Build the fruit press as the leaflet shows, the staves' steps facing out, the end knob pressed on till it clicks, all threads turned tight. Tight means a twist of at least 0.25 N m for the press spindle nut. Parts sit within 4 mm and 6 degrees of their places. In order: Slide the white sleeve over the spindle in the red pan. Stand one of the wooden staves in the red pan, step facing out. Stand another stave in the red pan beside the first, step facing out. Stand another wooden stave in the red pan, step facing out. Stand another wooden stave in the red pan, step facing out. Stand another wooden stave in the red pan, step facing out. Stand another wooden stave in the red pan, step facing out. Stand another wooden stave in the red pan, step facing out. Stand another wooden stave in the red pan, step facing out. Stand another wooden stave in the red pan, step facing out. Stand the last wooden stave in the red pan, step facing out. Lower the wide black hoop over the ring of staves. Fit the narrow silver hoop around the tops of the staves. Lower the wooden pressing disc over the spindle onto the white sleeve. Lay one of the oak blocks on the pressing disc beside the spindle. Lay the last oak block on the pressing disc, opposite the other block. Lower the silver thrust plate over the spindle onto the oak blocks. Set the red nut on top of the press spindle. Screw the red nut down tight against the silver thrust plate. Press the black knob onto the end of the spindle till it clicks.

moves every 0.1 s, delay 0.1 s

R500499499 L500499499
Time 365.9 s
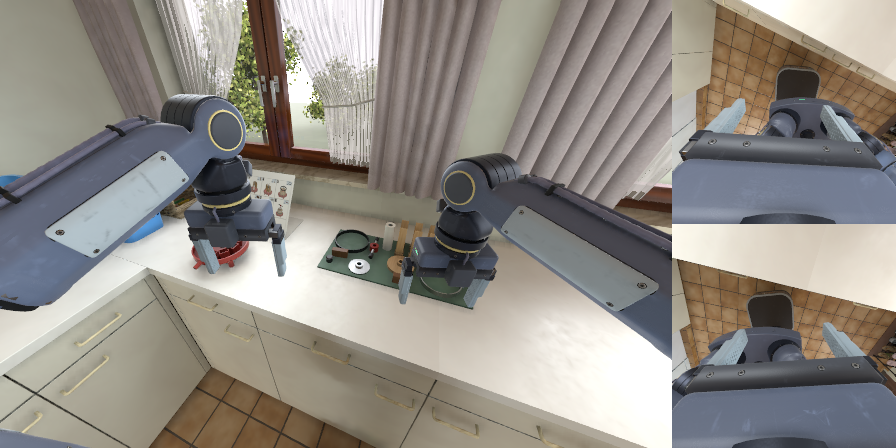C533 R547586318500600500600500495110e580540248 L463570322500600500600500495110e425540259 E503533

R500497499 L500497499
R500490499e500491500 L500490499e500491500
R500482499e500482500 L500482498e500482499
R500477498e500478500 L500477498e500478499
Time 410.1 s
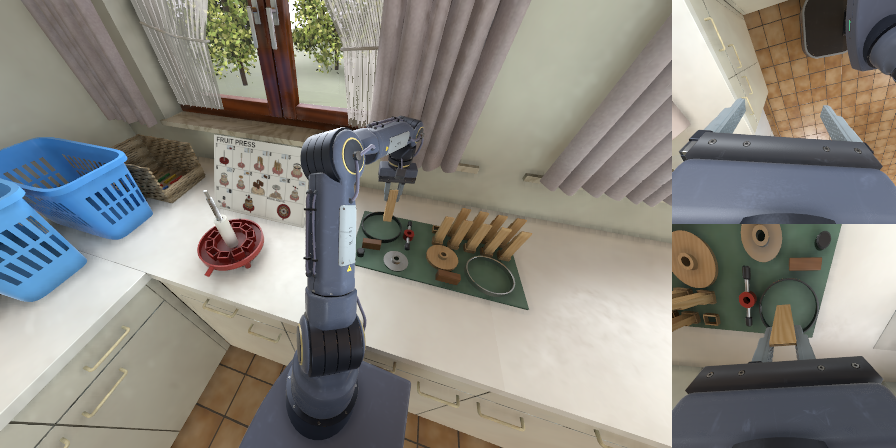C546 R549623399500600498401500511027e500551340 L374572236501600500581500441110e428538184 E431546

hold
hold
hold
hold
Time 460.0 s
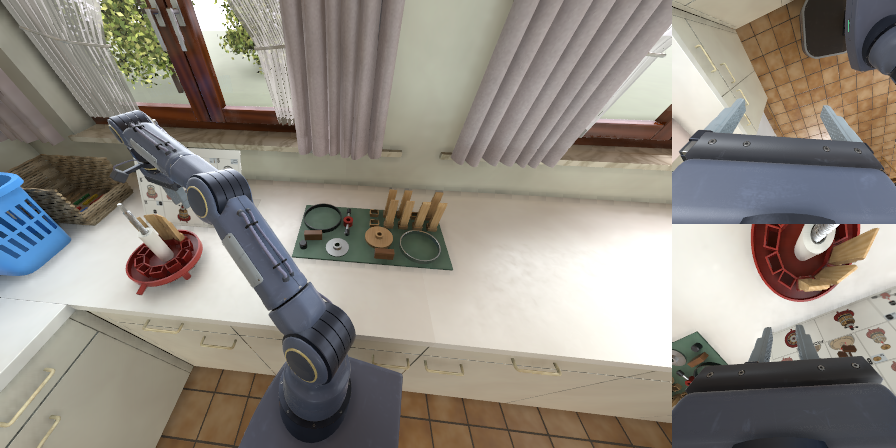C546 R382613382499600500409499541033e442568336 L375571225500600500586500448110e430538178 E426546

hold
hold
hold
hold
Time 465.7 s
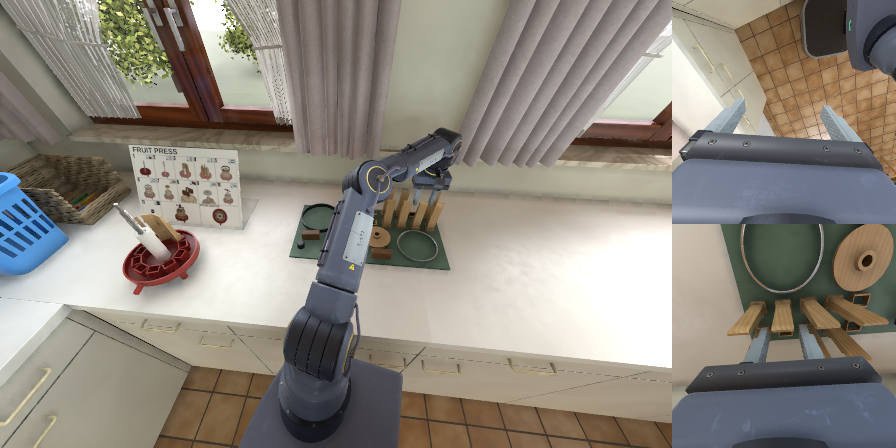C546 R579635405500600500400500509042e518576356 L374572225500600500586500448110e432538178 E426546

R500507499500500500500
hold
R501499499
R501499498500500500460
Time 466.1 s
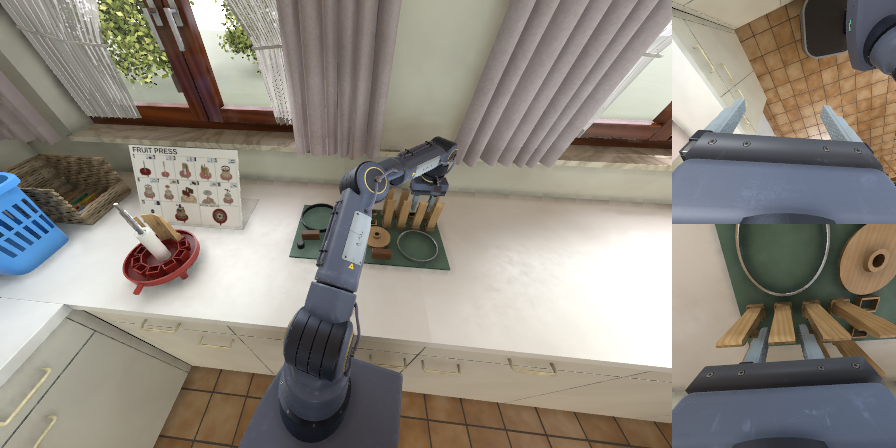C546 R579640405500600500400500509042e517578357 L374572225500600500586500448110e432538178 E426546

R500500498500500500460
R500499499500500500460e499504502
R500499499500500500460
hold
hold
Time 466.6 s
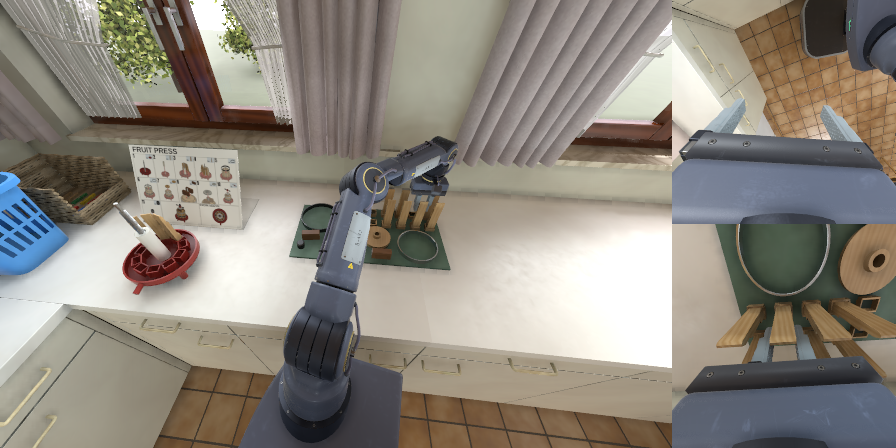C546 R579640405500600500400500509027e517578357 L374571225500600500586500448110e432538178 E426546

hold
hold
R501491499
R500481498
R499470495
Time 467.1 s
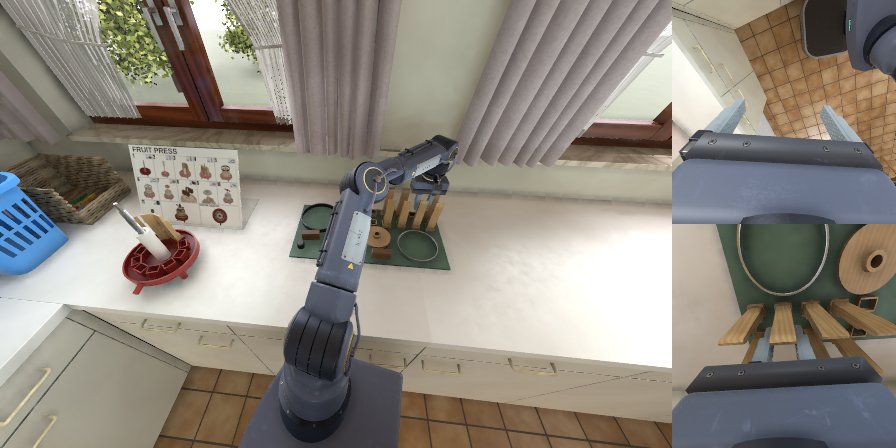C546 R579638404500600500400500509027e517578357 L374571225500600500586500448110e432538178 E426546

R495464491500498500500
R486464481500492500500
R475471473500486500500
R462482474500476500500
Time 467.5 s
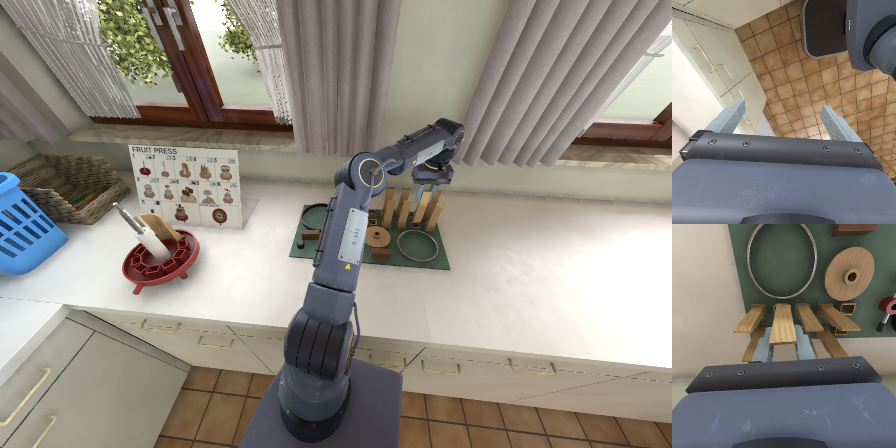C546 R575624399500600500400500501027e514570353 L374571225500600500586500448110e431538178 E426546

R452493481499467500500
R446502494499460501500
R444507506499456501500
R444509515500455500500
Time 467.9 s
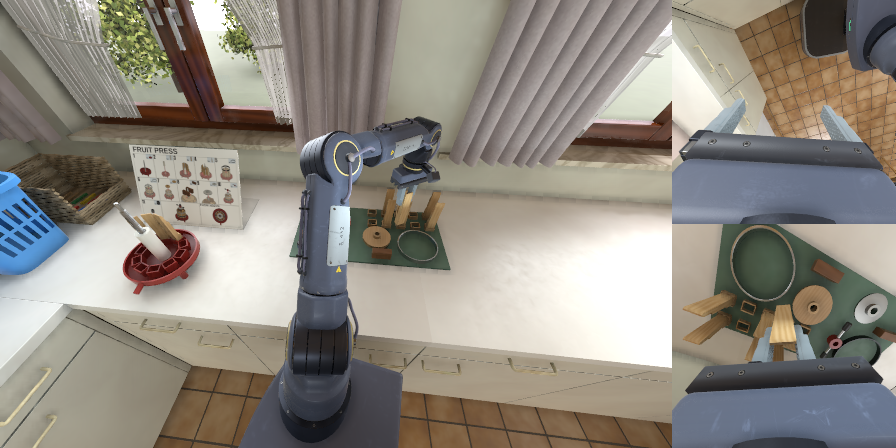C546 R555622394500600500412500453027e499553343 L374571225500600500586500448110e432538178 E426546

R444509519500455500500
R445507519500454501500
R446506519500455501500
R445504518500454500500
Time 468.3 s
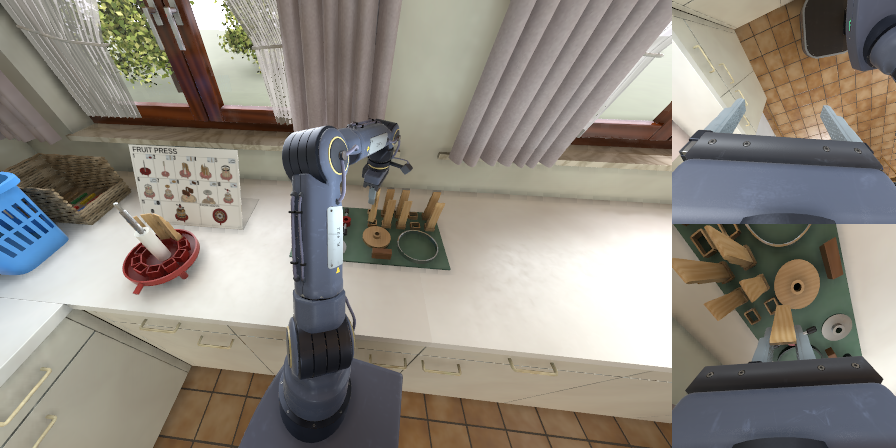C546 R531626402500600500462500408027e493549337 L374571225500600500586500448110e432538178 E426546

R443502516500453500500
R443500513500453501500
R443499510500454501500
R442498507500453501500
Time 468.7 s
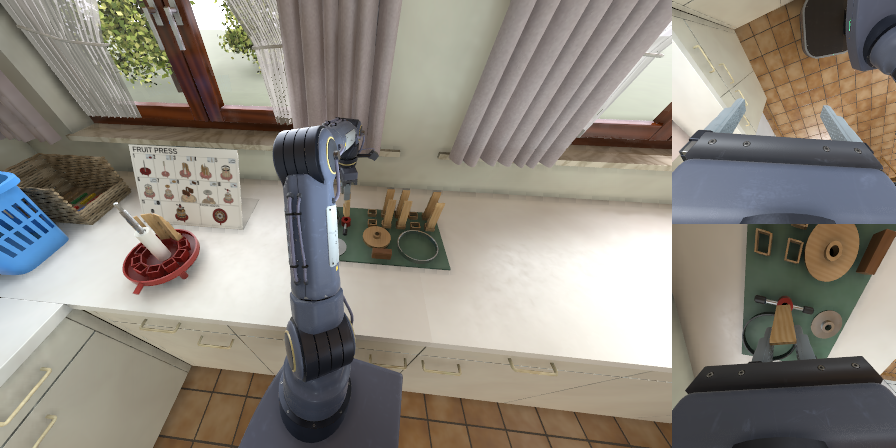C546 R506627409500600500529500404027e489548336 L374571225500600500586500448110e432538178 E426546

R442496504500453500500
R443495501500453500500
R443494499500454501500
R444493496500454501500
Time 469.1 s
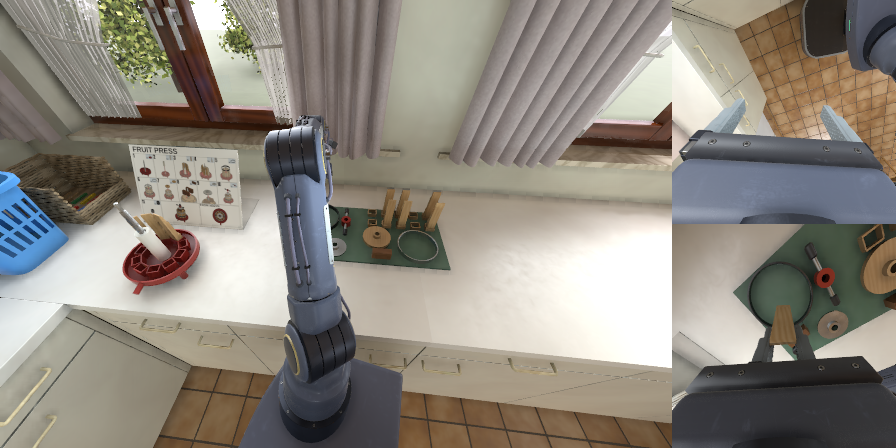C546 R481626411501600500584499446027e485548336 L374571225500600500586500448110e432538178 E426546

R442492494500453501500
R443491491500454500500
R443491488500455500500
R442491485500454500500
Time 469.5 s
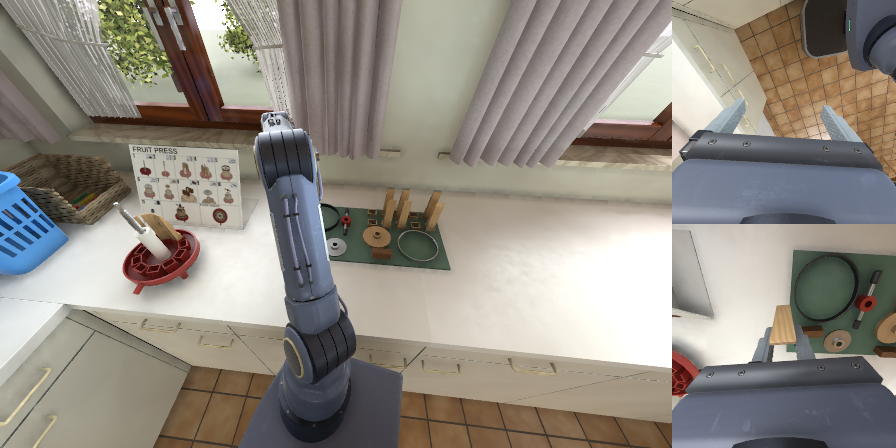C546 R456623409500600500599500512027e480549336 L374571225500600500586500448110e432538178 E426546

R444490483500455501500
R444490480500455501500
R444490479500456501500
R444490477500456500500
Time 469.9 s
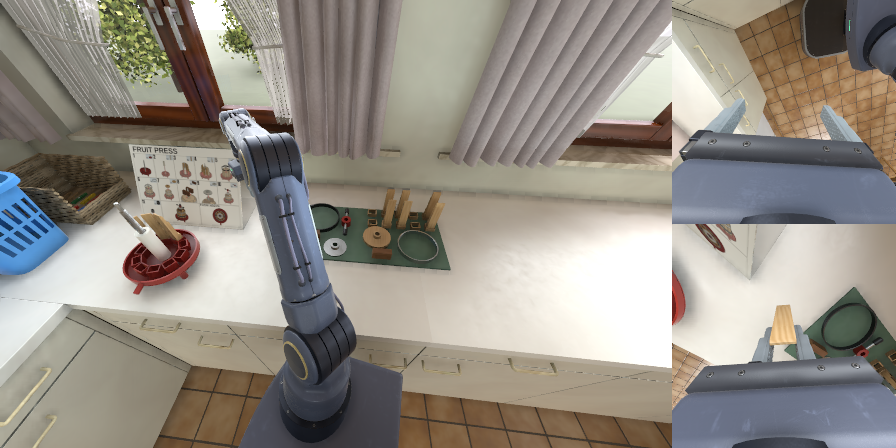C546 R432619402500600500570500571027e474550336 L375571225500600500586500448110e432538178 E426546

R445490475500456500500
R445491473500457501500
R445492472500458501500
R444494469500458500500
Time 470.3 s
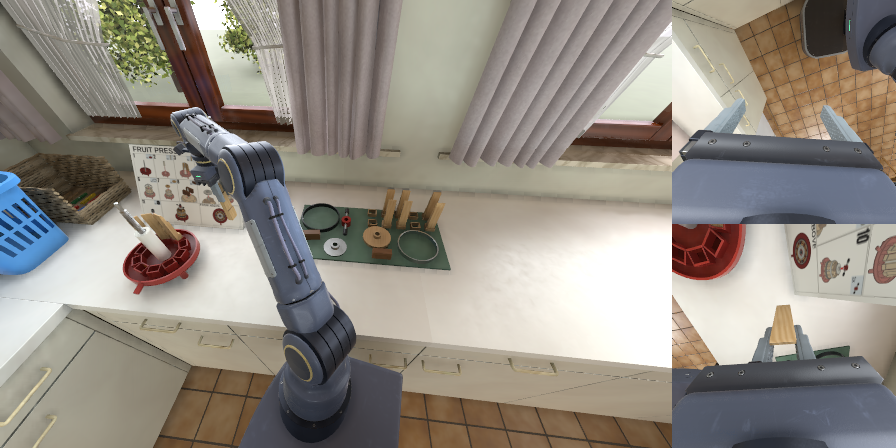C546 R408615391500600499513501599027e465554336 L375571225500600500586500448110e432538178 E426546

R446496468500461500500
R448501468500466501500
R452505469500472501500
R462510475500483501500
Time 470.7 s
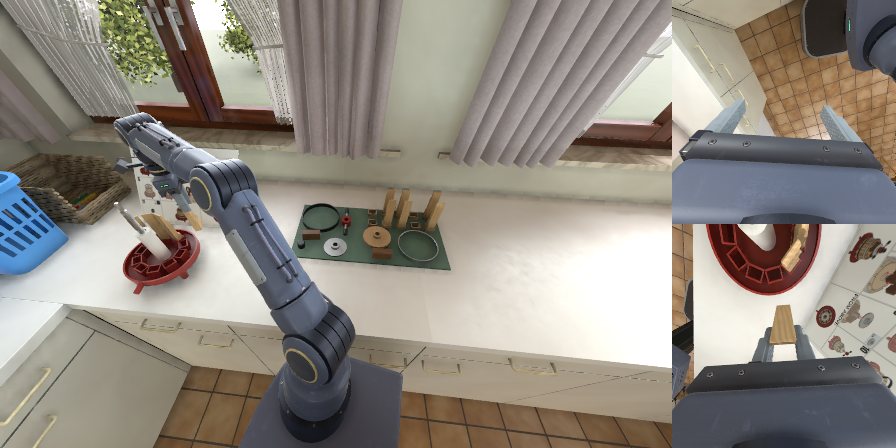C546 R387615380500600499464501593027e451562334 L375571225500600500586500448110e433538178 E426546

R472514481501493500500
R483513488
R490510492500500501500
R496508496
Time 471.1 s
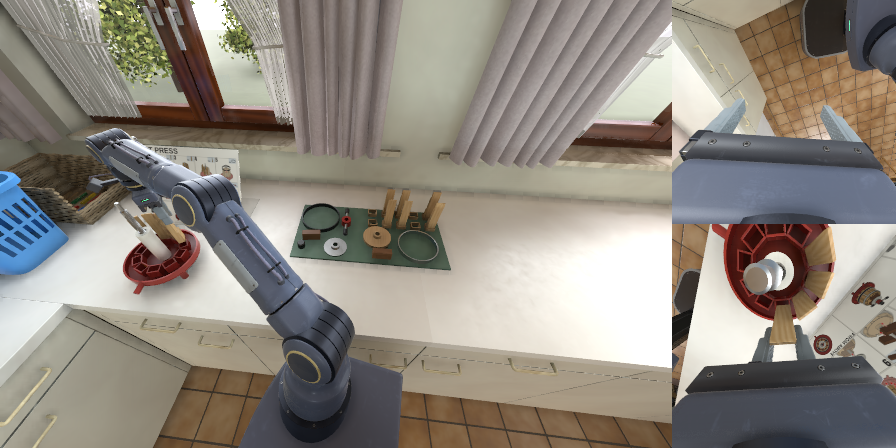C546 R373621372500600500450500586027e441569332 L375571225500600500586500448110e433538178 E426546

R500506498
R501503499
hold
hold
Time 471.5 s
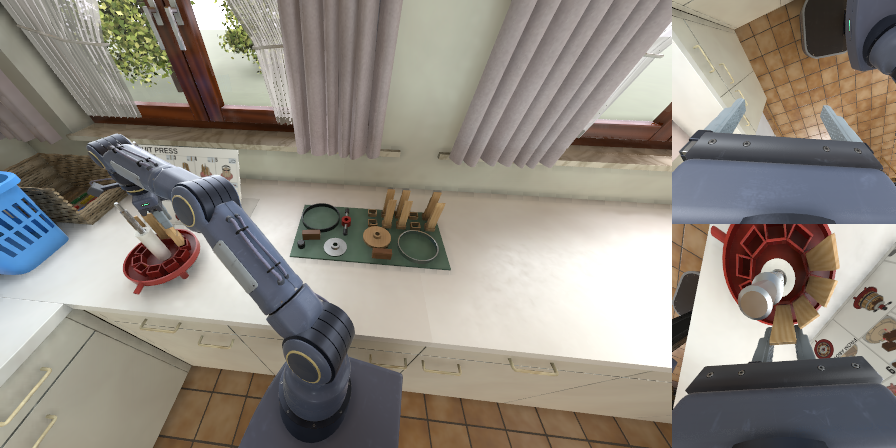C546 R373623371500600500450500586027e441569332 L375571225500600500586500448110e433538178 E426546

hold
hold
hold
R502499500
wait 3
R503499499
R505499499
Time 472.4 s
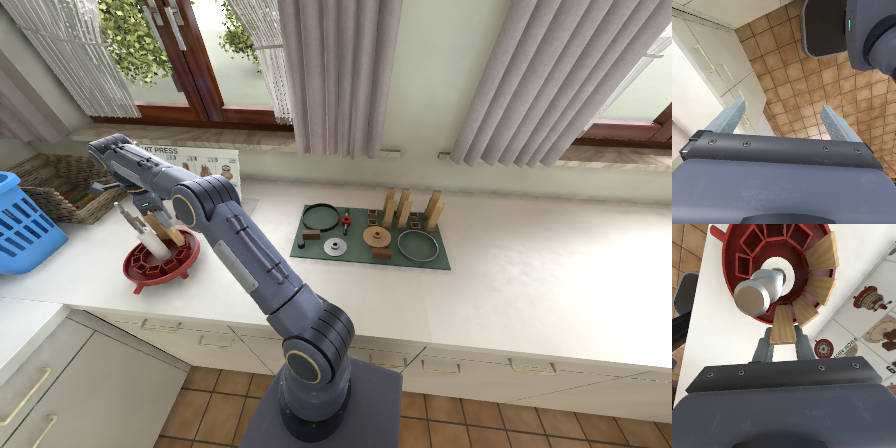C546 R373623371500600500450500586027e441569332 L375571225500600500586500448110e433538178 E426546

R504502499
R502506499
R501511499
R502515499
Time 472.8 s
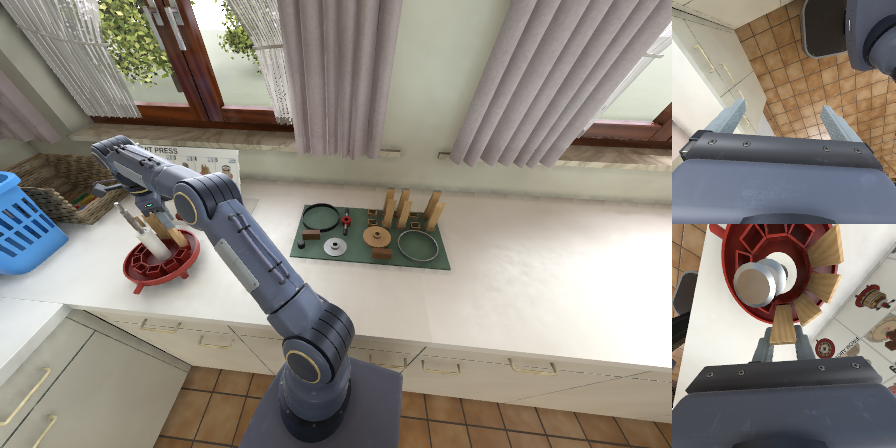C546 R373624371499600500450500586027e442568332 L375571225500600500586500448110e433538178 E426546

R502514500500500500500
R502508500
R502503499
R502501499
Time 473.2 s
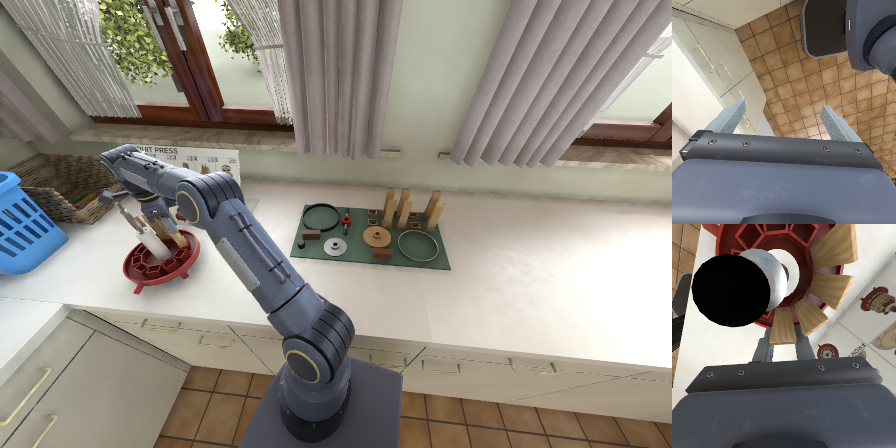C546 R374630371499600499449500586027e443568333 L375571225501600500586500448110e433538178 E426546

hold
hold
R502499500500500499510
R502499500500500499506
hold
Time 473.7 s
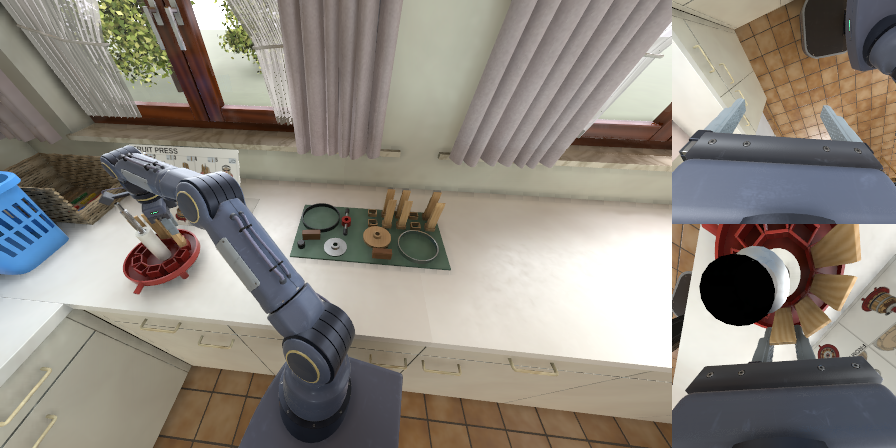C546 R374630371499600499449500586027e443568333 L375571225501600500586500448110e433538178 E426546

hold
hold
hold
hold
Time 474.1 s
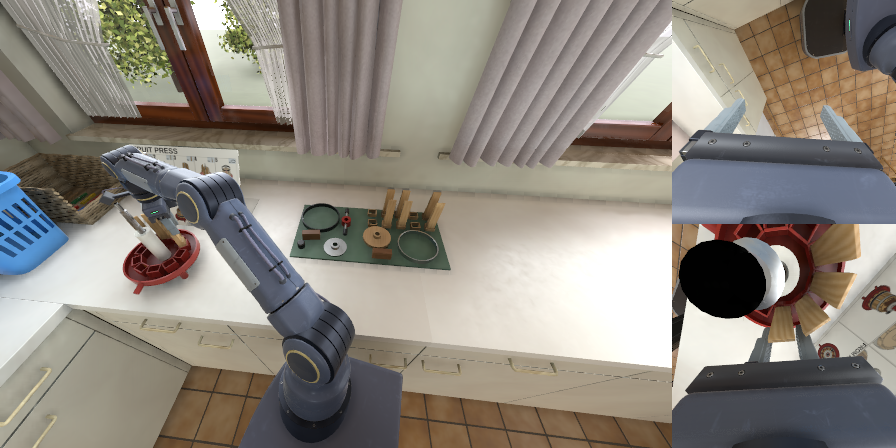C546 R374630371500600499449501586033e442568333 L375571225500600500586500448110e433538178 E426546

hold
hold
hold
hold
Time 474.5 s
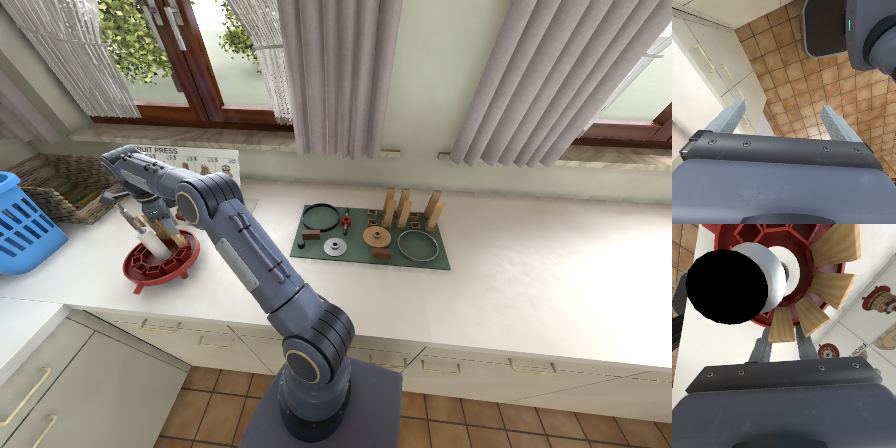C546 R374630371500600499449501586033e442568333 L375571225500600500586500448110e433538178 E426546

R502498499
R506494502
R511488505500500501509
R519481510500503501500
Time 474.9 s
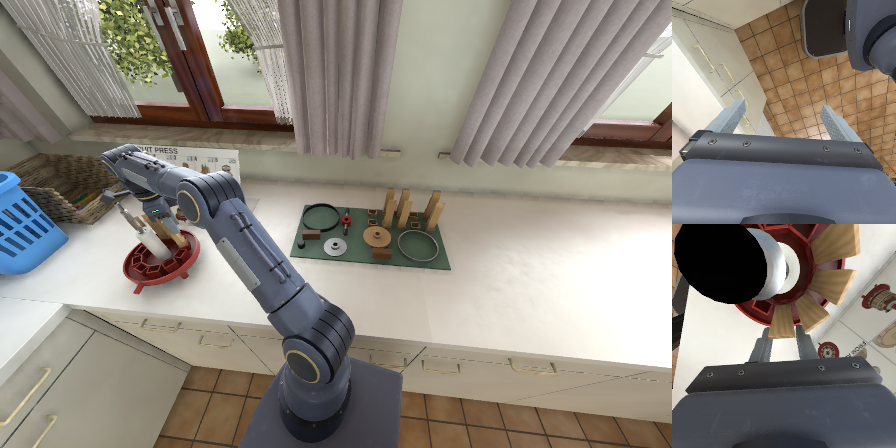C546 R375629372500600499449501586033e443568333 L375571225501600500586500448110e433538178 E426546

R527476515500507500500
R538477521500518500500
R548480526500530500500
R552486527500538500500
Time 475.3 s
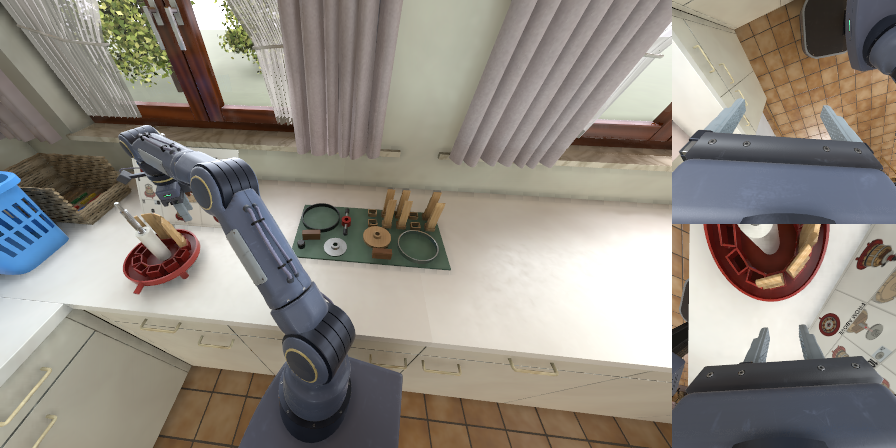C546 R386621378499600499462500592042e451561334 L375571225501600500586500448110e433538178 E426546

R555490527500543499500
R554493524500544499500
R554495523501545500500
R555497521500546500500
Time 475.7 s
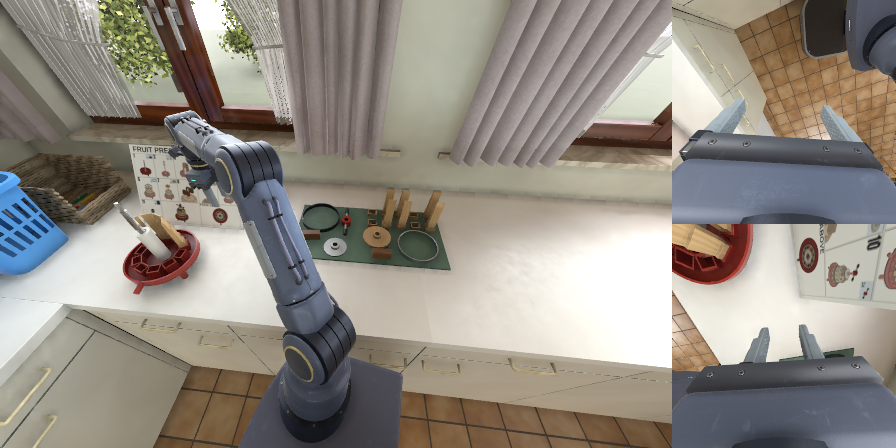C546 R411617391499600500529500596042e464553334 L375571225501600500586500448110e432538178 E426546

R556498520500546500500
R555500518500546499500
R556500517500548499500
R556501515500548500500
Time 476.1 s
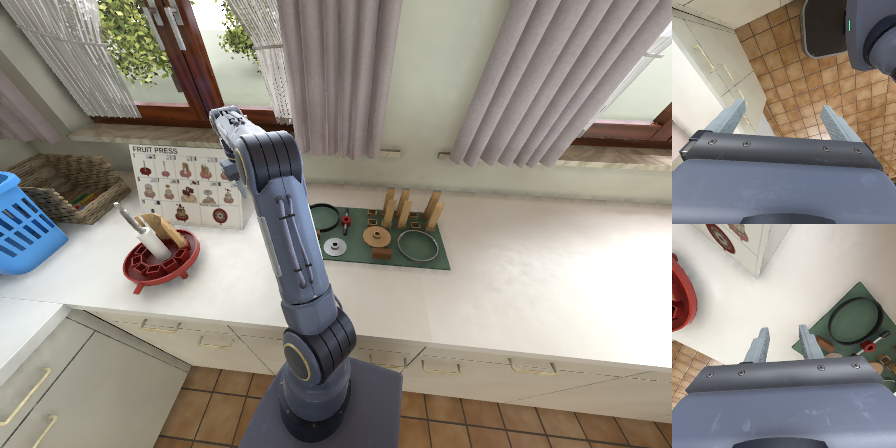C546 R431616399500600500578500562042e474548333 L375571225501600500586500448110e432538178 E426546

R556501514500547500500
R557501512500548500500
R556502510500548500500
R558503508500548499500
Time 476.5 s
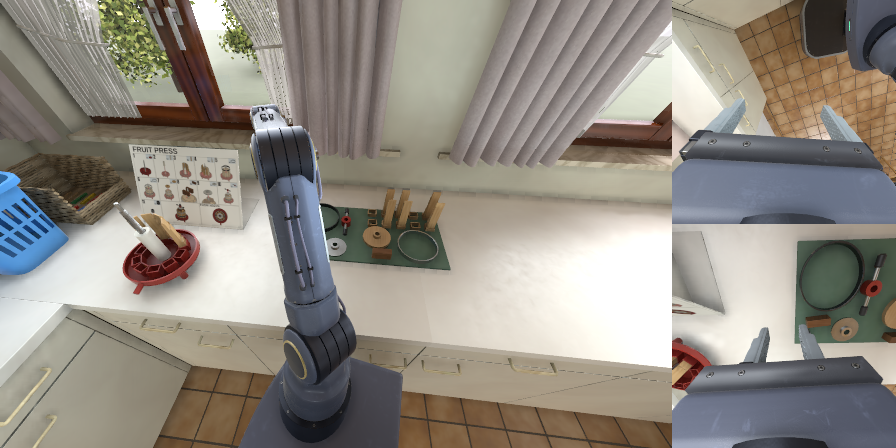C546 R458617406500600500599500488042e480546332 L375571225501600500586500448110e432538178 E426546

R558502507500548499500
R557502506501548500500
R557503505501548500500
R557503503500548500500
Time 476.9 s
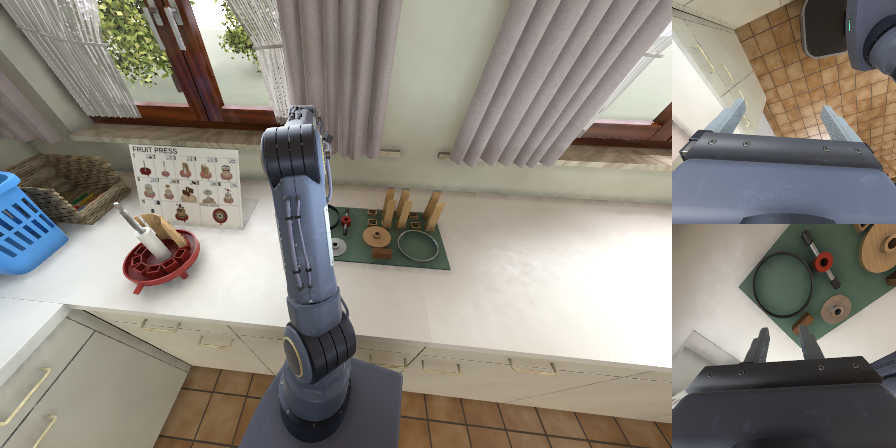C546 R482619409500600500566500425042e485545332 L374571225501600500586500448110e432538178 E426546

R556502501500548500500
R557502500500549500500
R557502499500549500500
R556502498500549499500
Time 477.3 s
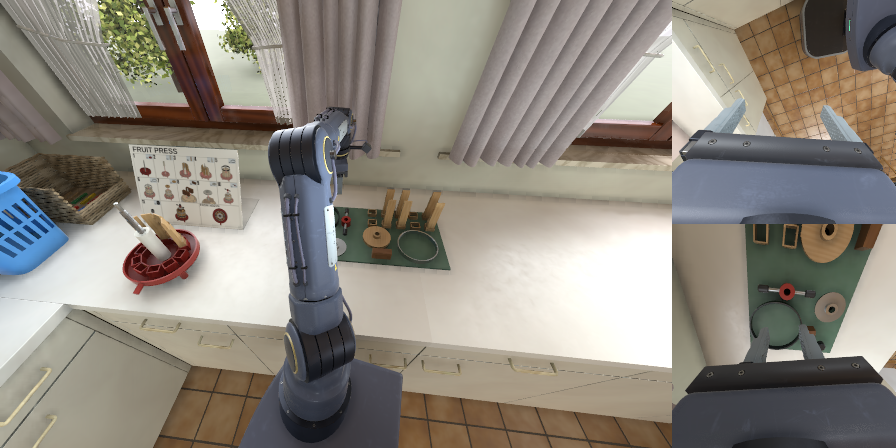C546 R506621410500600499500499400042e488547335 L374571225501600500586500448110e432538178 E426546

R555501497501549499500
R555500498501549500500
R554500499501550500500
R553499503500551500500
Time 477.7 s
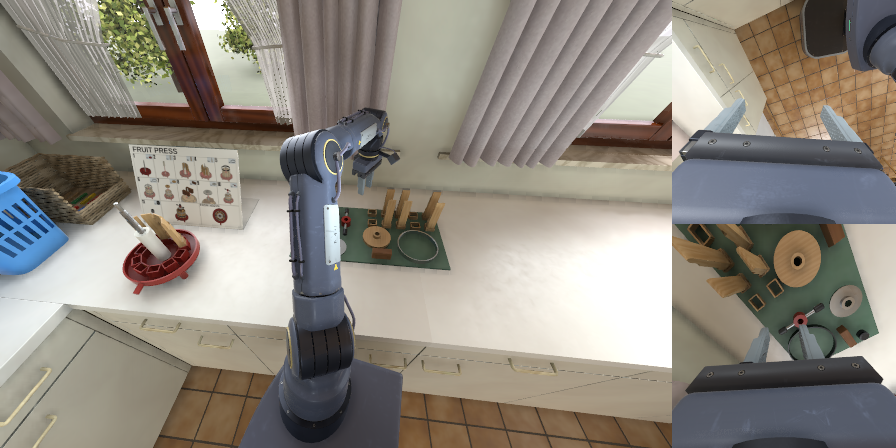C546 R530621410500600500433500426042e491552341 L374571225501600500586500448110e432538178 E426546

R549497508500550500500
R544497517501548499500
R534497525501542499500
R522500524500530500500
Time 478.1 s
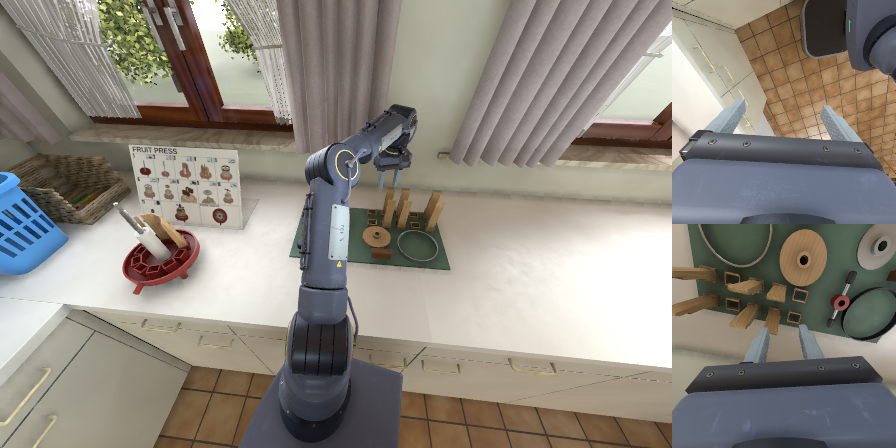C546 R549620416501600500401500488042e499564352 L374571225501600500586500448110e432538178 E426546

R510504517500515500500
R503507509501506500500
R500509503
R500507499
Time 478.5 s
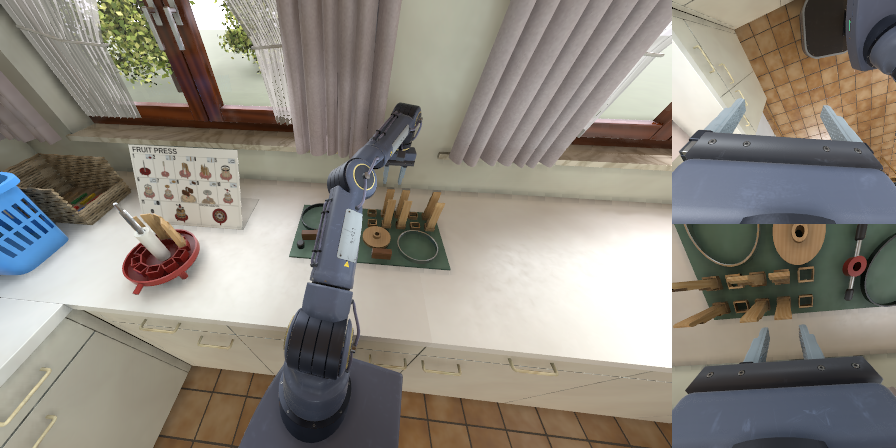C546 R553623422500600499401500510042e510576358 L374571225500600500586500448110e432538178 E426546

hold
hold
hold
R500508499
R500518499
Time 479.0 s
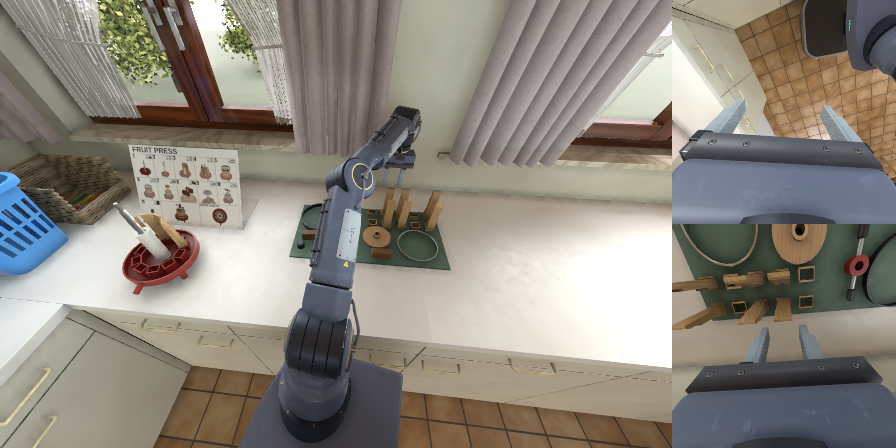C546 R553624422500600500400500510042e509576358 L374571225500600500586500448110e432538178 E426546

R500527499
R501531499
R501526499
R501517498
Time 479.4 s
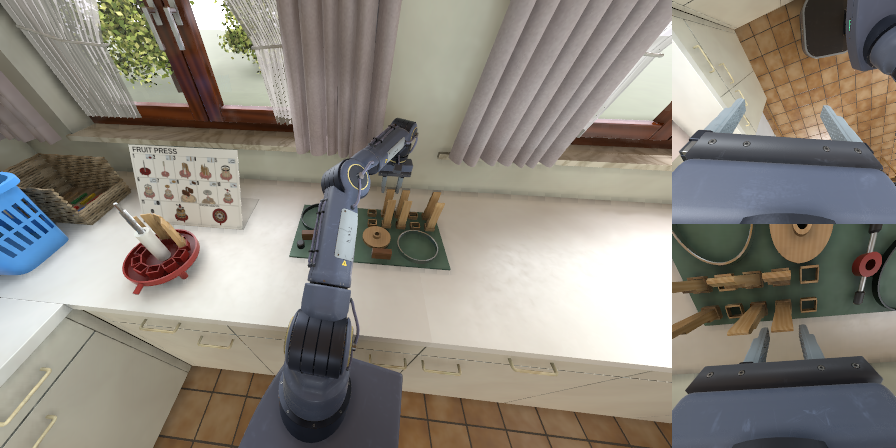C546 R553635422500600500400500510042e507578359 L374571225500600500586500448110e432538178 E426546

R501508498
hold
hold
R500499499500499500460
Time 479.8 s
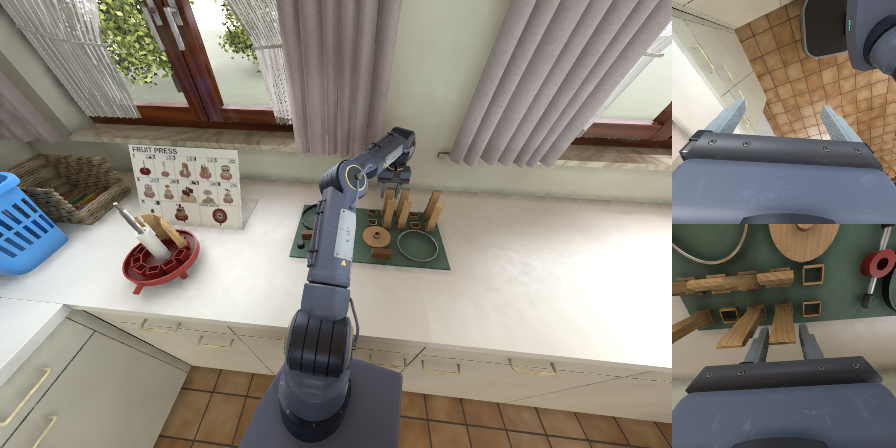C546 R553640422500600500400500510042e506579360 L374571225500600500586500448110e432538178 E426546

R500499499500499500460
R500499499500500500460
R501499498500500500462
R501499498
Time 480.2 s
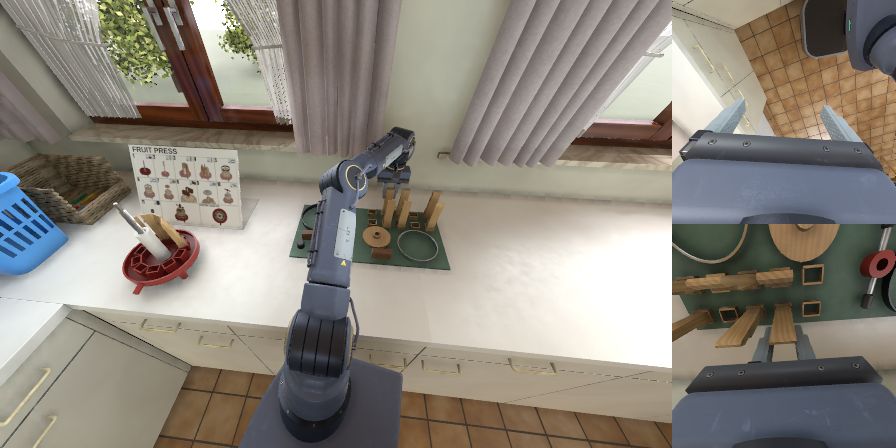C546 R553640422500600500400500509027e506579360 L374571225500600500586500448110e432538178 E426546

hold
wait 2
R500490499
R500482498
R501478496
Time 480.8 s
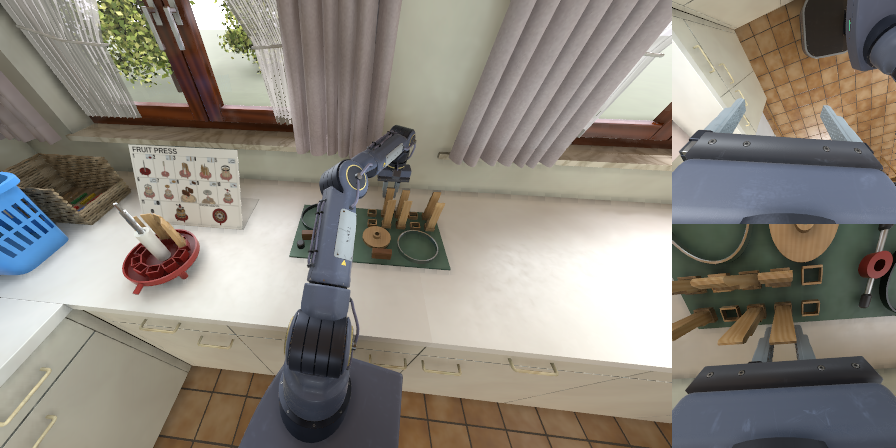C546 R553637422500600500400500509027e506578360 L374571225500600500586500448110e432538178 E426546

R499479493500498500500
R491479484500491500500
R479481476500482500500e471467484
R462482476500472500500
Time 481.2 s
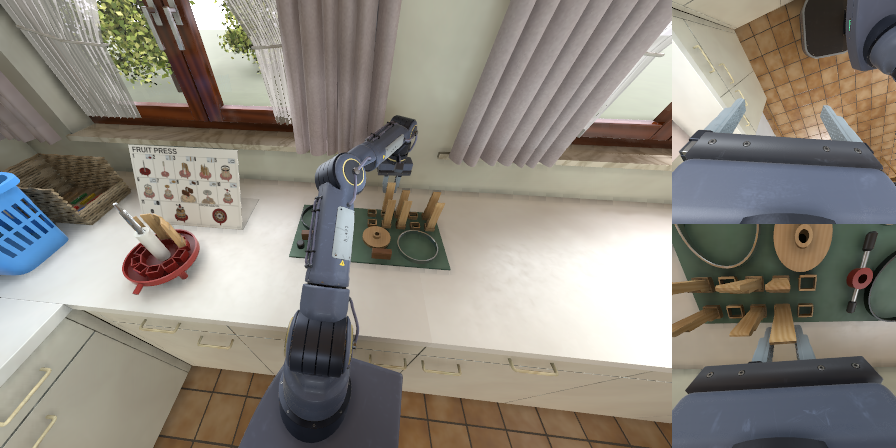C546 R550629418500600500400500500027e503572357 L374571225500600500586500448110e432538178 E426546

R448485482500463500500
R441488490499459500500
R438490495499458500500
R437491498499459501500
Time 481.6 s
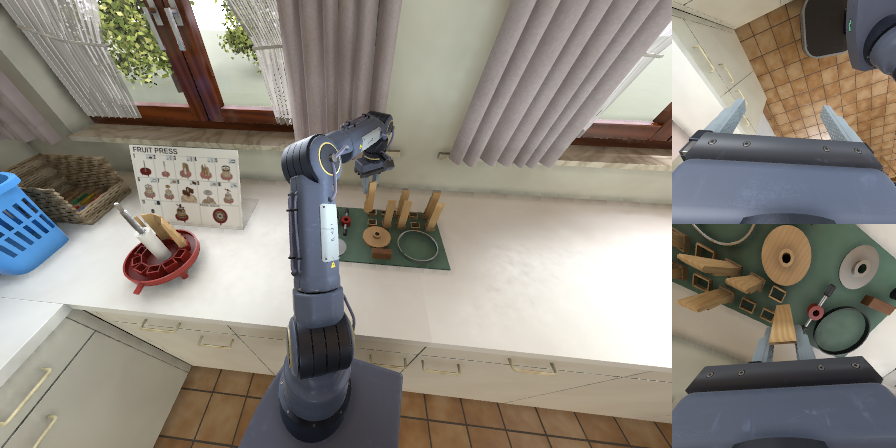C546 R528624412501600500414501448027e490557346 L374572225500600500586500448110e432538178 E426546

R435492498500459501500
R437493496500459500500
R438493494500459500500
R438494493500458501500
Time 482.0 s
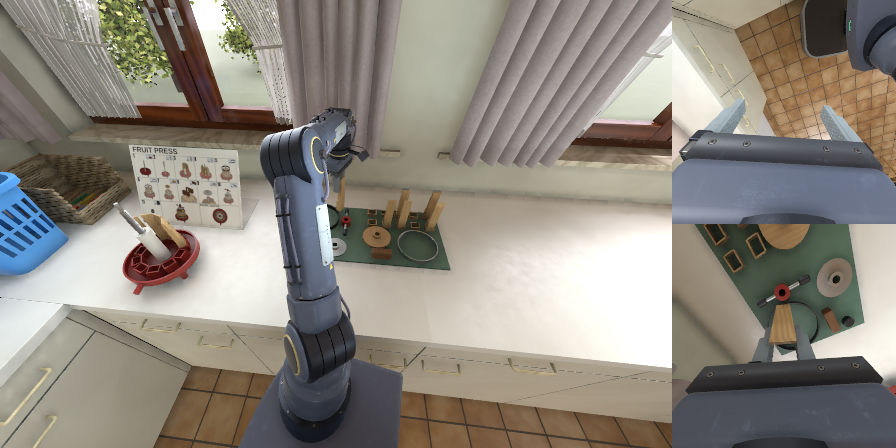C546 R500621411501600500461501408027e484549337 L374572225500600500586500448110e432538178 E426546

R439495492499458501500
R438495490499457500500
R438495488500456500500
R439495485500456501500
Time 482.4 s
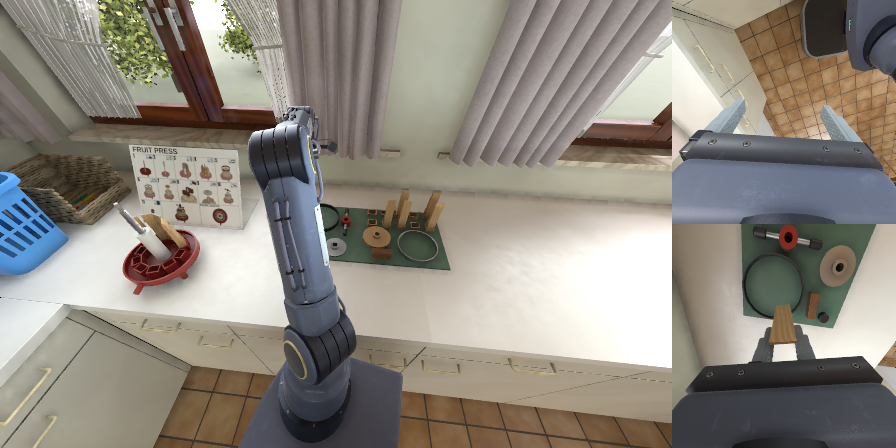C546 R474619408501600500522500403027e480546332 L374572225500600500586500448110e432538178 E426546

R440496483500456501500
R442496481500456500500
R442496479500455500500
R443496476500454500500
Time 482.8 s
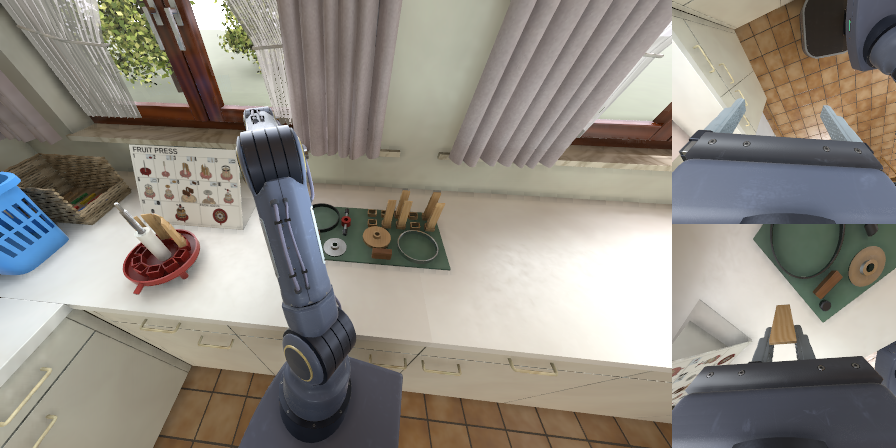C546 R448618401501600500578500437027e477545329 L375572225500600500586500448110e432538178 E426546

R446497475500455501500
R447497473499455501500
R448497471499454500500
R449498470500454500500
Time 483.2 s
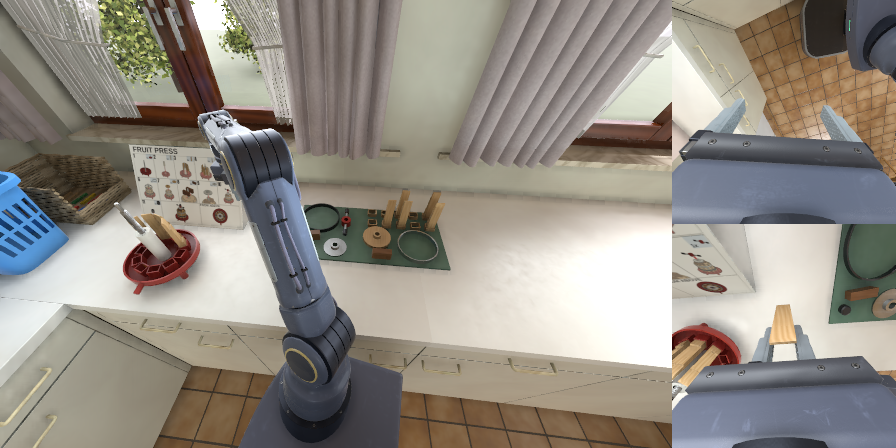C546 R425617391500600500600500499027e471546328 L375572225500600500586500448110e432538178 E426546

R449498467500452501500
R452498465500453500500
R454498465500453500500
R453498463500452501500
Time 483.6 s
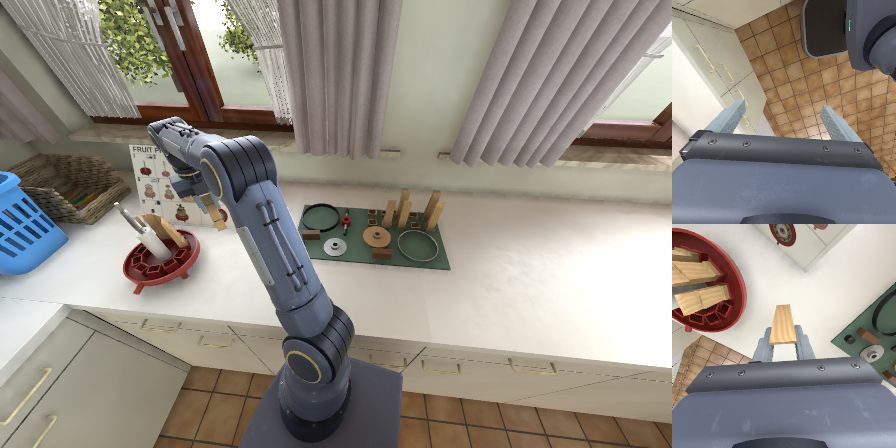C546 R403616377501600500577500564027e464548327 L375572225500600500586500448110e432538178 E426546

R456499463500454501500
R463501467500460500500
R469502472500467500500
R475505484500479500500
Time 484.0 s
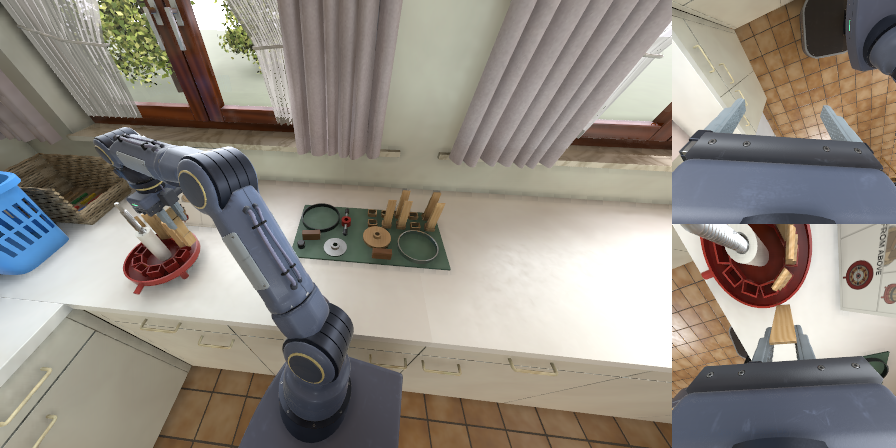C546 R385617363500600500523500597027e455552326 L375572225500600500586500448110e433538178 E426546

R480509494500491501500
R484511499
R488510500
R494508500500500500500
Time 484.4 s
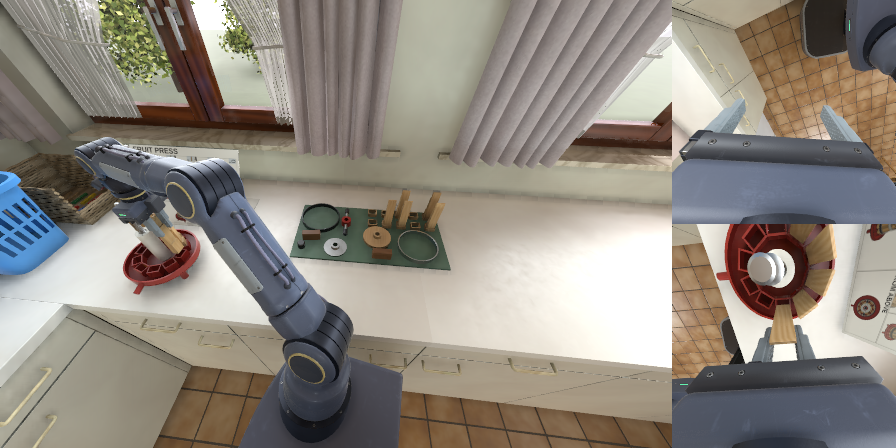C546 R377621360500600500510500600027e448557325 L375572225500600500586500448110e433538178 E426546

R499506500
hold
hold
R501499499
